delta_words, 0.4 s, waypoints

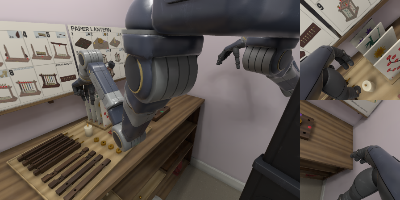R 440 152 837, 0 100 0, -54 0 84, 96, tips 15 -12 123, 21 106 124, 4 106 125, -13 107 122, -28 104 102. L -282 300 641, 1 100 1, 72 0 -69, 47, tips 15 -16 124, 23 -78 126, 6 -78 125, -10 -40 66, -22 -39 60. Base. Camera 498, 1 41 91, 100 -3 0

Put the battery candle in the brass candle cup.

R right 0 tipaway 0 L left 20 down 84 near 16 tipnear 1 ccw 4 open 1t500500500i500501500m500500500l500500500 B500500500
